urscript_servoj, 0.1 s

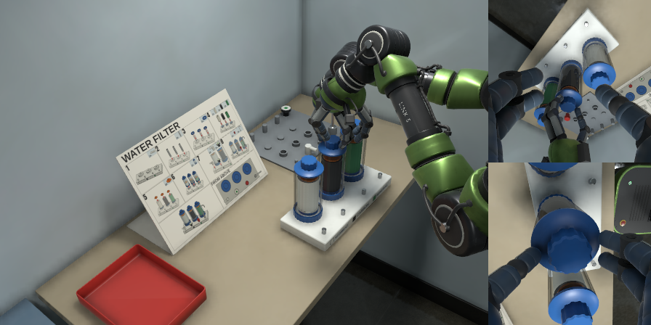R joints -14 31 63 -5 -63 -171, 671 -83 1023, -16 -1 -99, -98 -9 16, 54, tips 0 -36 145, 12 35 146, -12 35 146. L joints -25 14 111 -30 -98 -119, 546 48 1160, 10 -19 -98, 73 68 -5, 49, tips 0 34 146, 12 -33 146, -12 -32 147. Torso joints 833. Base. Camera 8 790 1774, 61 -52 -60, -68 -73 -6
servoj([-0.2380, 0.5377, 1.0956, -0.0821, -1.0945, -2.9801]) # right
rq_move(146) # right
set_thumb([0.000, -0.036, 0.145]) # right
set_index([0.012, 0.035, 0.146]) # right
set_middle([-0.012, 0.035, 0.146]) # right
servoj([-0.4313, 0.2360, 1.9419, -0.5238, -1.7058, -2.0829]) # left
rq_move(155) # left
set_thumb([0.000, 0.034, 0.146]) # left
set_index([0.012, -0.033, 0.146]) # left
set_middle([-0.012, -0.032, 0.147]) # left
set_torso([0.833])
set_base([0.000, 0.000, 0.0000])

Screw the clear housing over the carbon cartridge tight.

servoj([-0.2379, 0.5407, 1.0881, -0.0969, -1.0932, -2.9506]) # right
rq_move(165) # right
set_thumb([0.000, -0.032, 0.145]) # right
set_index([0.012, 0.031, 0.146]) # right
set_middle([-0.012, 0.031, 0.146]) # right
rq_move(154) # left
set_index([0.012, -0.033, 0.147]) # left
set_middle([-0.012, -0.033, 0.147]) # left
